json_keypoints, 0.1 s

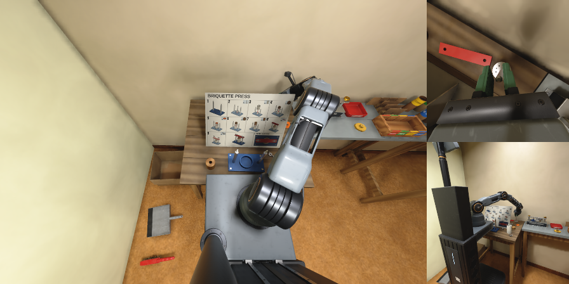R 670 -235 925, 45 34 -83, 61 -79 0, 21. Base. Head 0 62. Camera 5 166 1593, 47 0 -88, 0 -100 0
{"arm": {"points": [617.0, -276.0, 1024.7, 657.9, -219.0, 925.2, 683.0, -251.6, 925.4]}, "base": [0.0, 0.0, 0.000], "head": [0.000, 1.080]}

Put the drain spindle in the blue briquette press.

{"arm": {"points": [617.0, -276.0, 1024.7, 662.4, -224.8, 925.3, 678.5, -245.7, 925.4]}, "head": [-0.001, 1.078]}
